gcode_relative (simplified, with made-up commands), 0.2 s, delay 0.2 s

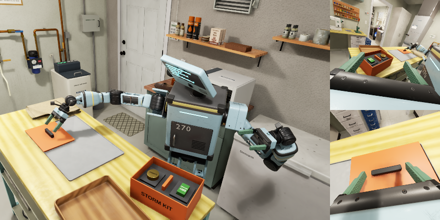R 280 -889 1052, 64 -33 -70, -46 -89 0, 110. L 339 287 1304, 41 -91 -8, -91 -42 4, 110. Base. Camera 1329 104 1890, -87 -20 -45, -27 96 9

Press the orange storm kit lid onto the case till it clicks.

T1 G91 G1 X4.3 Y-2.6 Z-11.5
